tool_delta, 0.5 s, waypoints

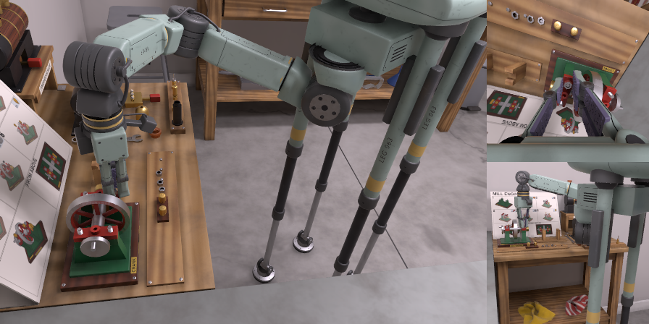R -193 548 542, 0 100 0, 45 0 -89, 17. Base. Camera 666, 6 65 76, 100 -9 0

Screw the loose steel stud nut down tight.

R499498500500500447493 B500500500
